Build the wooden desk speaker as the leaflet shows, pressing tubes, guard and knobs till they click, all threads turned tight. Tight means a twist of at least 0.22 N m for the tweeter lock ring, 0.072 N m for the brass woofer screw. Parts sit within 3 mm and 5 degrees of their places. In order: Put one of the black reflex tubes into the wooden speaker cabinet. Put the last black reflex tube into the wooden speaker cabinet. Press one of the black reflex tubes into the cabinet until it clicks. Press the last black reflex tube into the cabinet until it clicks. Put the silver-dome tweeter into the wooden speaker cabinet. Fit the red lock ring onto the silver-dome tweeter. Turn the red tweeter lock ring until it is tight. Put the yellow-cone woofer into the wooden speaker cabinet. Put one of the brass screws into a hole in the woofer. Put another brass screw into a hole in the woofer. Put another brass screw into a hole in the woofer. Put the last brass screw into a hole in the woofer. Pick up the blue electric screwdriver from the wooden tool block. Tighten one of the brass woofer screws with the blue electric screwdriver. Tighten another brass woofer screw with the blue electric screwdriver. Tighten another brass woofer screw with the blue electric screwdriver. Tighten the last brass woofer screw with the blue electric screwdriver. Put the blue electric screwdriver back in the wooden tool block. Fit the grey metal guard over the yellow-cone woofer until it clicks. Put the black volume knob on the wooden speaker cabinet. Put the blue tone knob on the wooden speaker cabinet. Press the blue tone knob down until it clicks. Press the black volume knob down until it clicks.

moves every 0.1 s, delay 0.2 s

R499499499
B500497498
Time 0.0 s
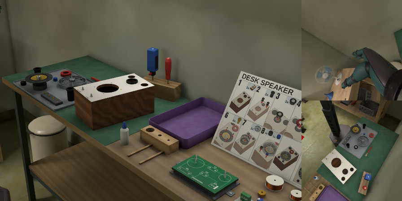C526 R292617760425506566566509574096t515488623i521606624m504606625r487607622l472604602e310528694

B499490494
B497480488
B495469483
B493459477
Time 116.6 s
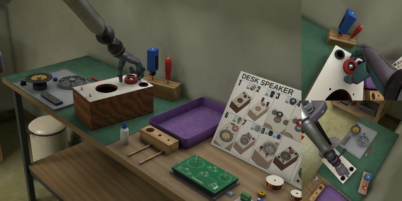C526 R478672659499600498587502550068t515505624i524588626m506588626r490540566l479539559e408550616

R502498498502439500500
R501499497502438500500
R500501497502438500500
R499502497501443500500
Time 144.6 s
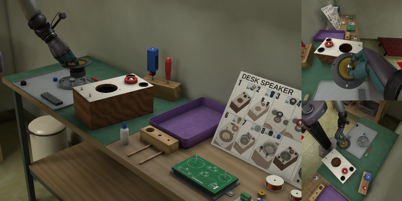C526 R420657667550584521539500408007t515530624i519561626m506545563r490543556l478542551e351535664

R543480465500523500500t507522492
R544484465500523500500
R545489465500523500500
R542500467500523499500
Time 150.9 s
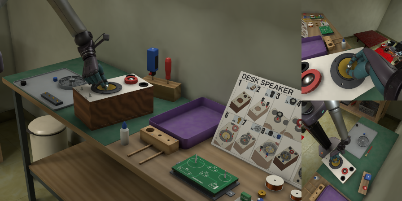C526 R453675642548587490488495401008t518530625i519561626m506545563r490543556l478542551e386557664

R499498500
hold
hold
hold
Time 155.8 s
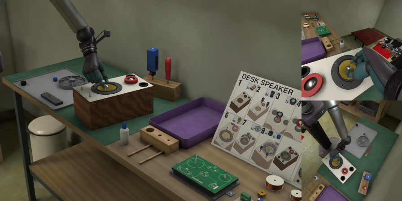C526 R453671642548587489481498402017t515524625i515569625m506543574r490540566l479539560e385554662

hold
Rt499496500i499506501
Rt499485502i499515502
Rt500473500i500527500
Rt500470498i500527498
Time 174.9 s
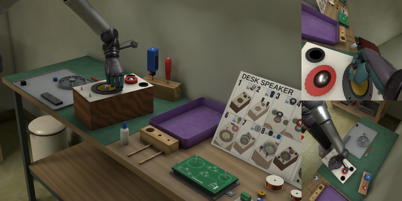C526 R468677638501600495524495403005t517532606i518561607m506543572r490540565l479539558e403560646

R498486500500499500500t500497501
R490476504500495500500t500499501i500502500
R477471510500489500500t500502500m500500501r500500501l500500501
R461476518500483500500e467463510
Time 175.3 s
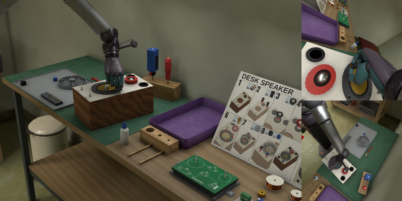C526 R468676638501600495525495403008t517529606i518561607m506543572r490540565l479539558e402559646

R449487525500480500500m500500502e463467517
R443499528500479500500e463476521
R441507529500479500500e465483523
R442511528500479500500e466489524
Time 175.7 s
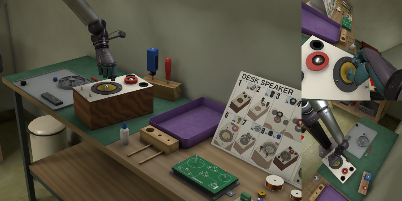C526 R457668643502600496541495409007t517531606i518563607m506543573r490540566l479539559e393547648

R442513528500480500500e466493525
R442513529500479500500e465496526
R441514529500479500500e463498527
R441513529500479500500e462500527
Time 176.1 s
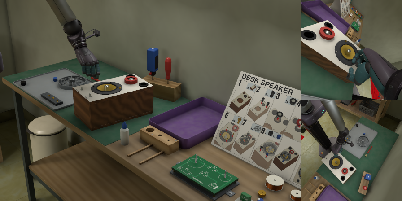C526 R436671654503600496563495422007t517531606i518563607m506543574r490540566l479539559e380542656

R442513528500479500500e460503526
R443514528501479501500e459505525
R443516527501479501500
R444519527500479501500
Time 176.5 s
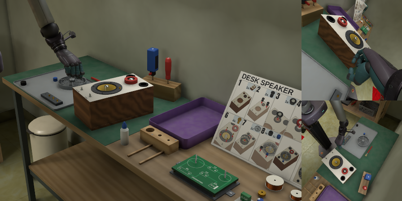C526 R415676665504600497580495441007t517531606i518563607m506543574r490540566l479539559e366542666

R446524526500479500500
R451531524500480500500
R459537520501481500500
R470538514501483500500
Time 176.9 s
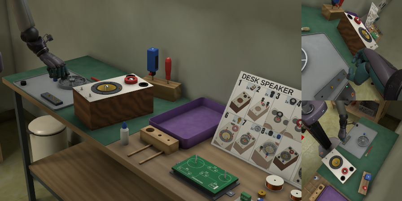C526 R395683675504600498593495463007t517531606i518563607m506543574r490540566l479539559e352546674

R482533507500487500500
R491524503500491500500
hold
hold
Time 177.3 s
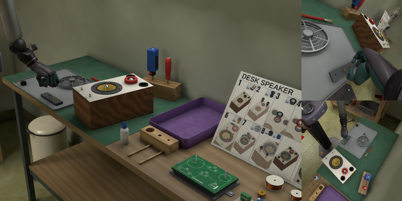C526 R383696681505600499599495484007t517531606i518563607m506543574r490540566l479539559e341558684

hold
hold
hold
hold
hold
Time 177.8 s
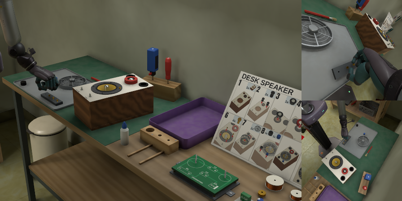C526 R383699681505600499599495488007t517531606i518563607m506543574r490540566l479539559e339562685

hold
hold
R501499498
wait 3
R500507499e497508504
R501514499e496516507
R501517499e498518507
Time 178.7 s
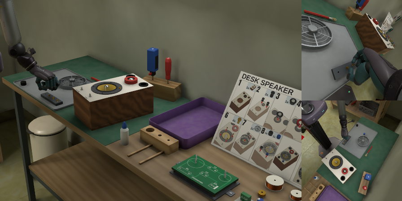C526 R383699681505600499599495488007t517531606i518563607m506543574r490540566l479539559e339562685

R500514499
R499511499
R499508498
R500505499
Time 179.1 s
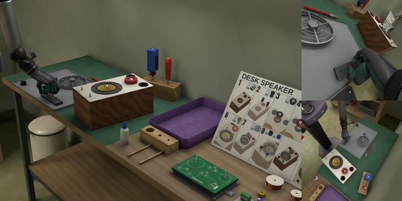C526 R383704681505600499599495487007t517531606i518563607m506543574r490540566l479539559e339567687

hold
hold
R500500498
hold
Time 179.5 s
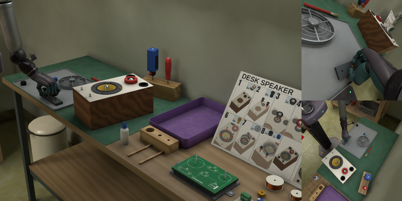C526 R383706681505600499599495488007t517531606i518563607m506543574r490540566l479539559e339569688

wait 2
R500499499t500504500i500495500
hold
Rt500504500
Rt500503500i500495500
hold
Rt500502500i500495500
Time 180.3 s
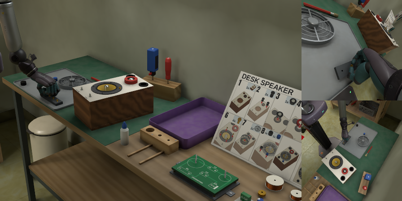C526 R383706681505600499599495488002t517534606i518559608m507543574r490540566l479539559e339569688

Rt500498500i500500499m500500499
Ri500501499r500500499l500500499
hold
Rt501501500i500499500m500500499
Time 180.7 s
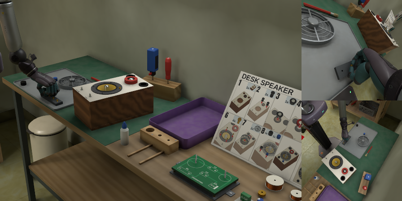C526 R383706681505600499599495488000t517535607i519556608m507543574r490540566l479539559e339569688

hold
R500496499
R500492499
R500487498500501500500
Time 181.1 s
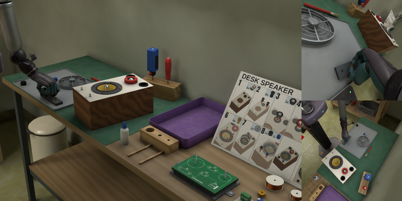C526 R383706681505600499599495488001t518534607i519556608m507543573r490540565l479539559e339569688

R501483497500504500500
R506473494500509500500
R512464490500514500500
R522460485500519500500
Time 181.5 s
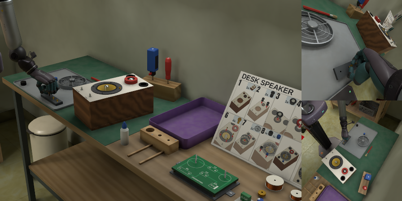C526 R383702681505600499599495486001t518534607i519556608m507543573r490540565l479539559e339566687

R529461479500521500500
R535465475500522501500
R539469473500522500500
R542474471500522500500e535479474
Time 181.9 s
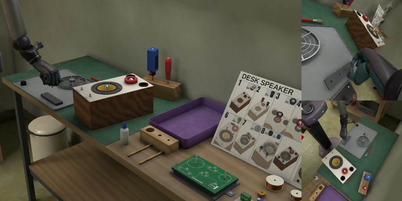C526 R389690677505600498594495466001t518534607i519556608m507543573r490540565l479539559e348553679

R543478470500522500500e533484476
R544480470500522500500
R544481469500522500500
R545481470500521500500
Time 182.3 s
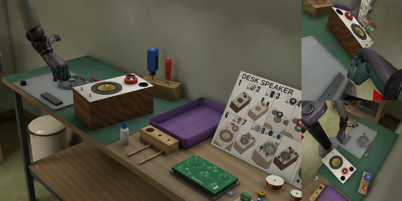C526 R404680667504600497582496443001t518534607i519556608m507543573r490540565l479539559e361544670

R544482469500521500500
R545482469500522500500i500499500
R544484469500522500500
R542489471500521500500e526505481
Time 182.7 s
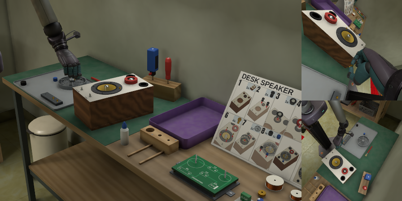C526 R420673657503600497564496423001t518534607i519556608m507543573r490540565l479539559e373541660

R538496474500518499500
R527505481500514499500
R517511488500509499500t499501499
R507510494500505500500
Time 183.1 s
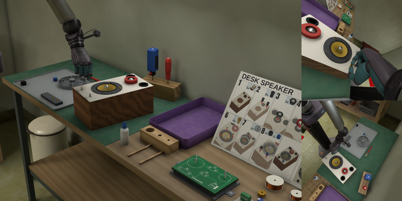C526 R435669647502600496542496410001t518534607i519556608m507543573r490540565l479539559e383542653

R502505497
R500501499t500501500
hold
hold
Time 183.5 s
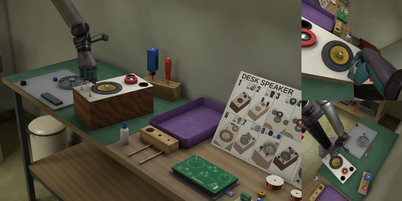C526 R440672644502600496535495406000t517534606i519556608m507543573r490540565l479539559e387545652

hold
hold
R500502499
R501504498
R501505498
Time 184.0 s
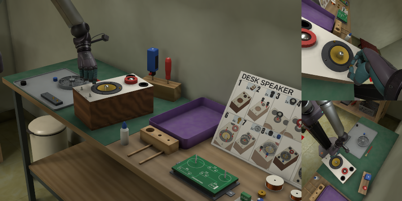C526 R440673644502600496534496406000t517534607i519556608m507543573r490540565l479539559e387545652

R501504499
R500503499
hold
hold
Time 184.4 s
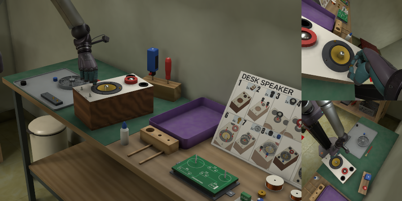C526 R440674644502600496534496406000t517534607i519556608m507543573r490540565l479539559e388547653

hold
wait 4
Rt501500500
R499499498
hold
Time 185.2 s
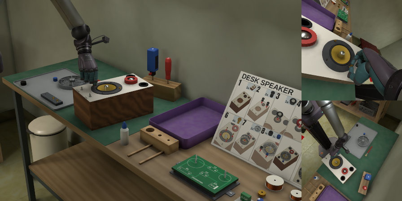C526 R440675644502600496534496406000t517534607i519556608m507543573r490540565l479539559e388547653

R499500499
R499501499
R499502499
R500502499
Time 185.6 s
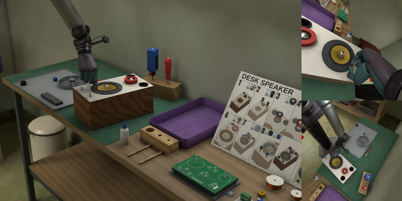C526 R440674644502600496534496406001t518534607i519556608m507543573r490540565l479539559e388547653

R500502499
hold
hold
hold
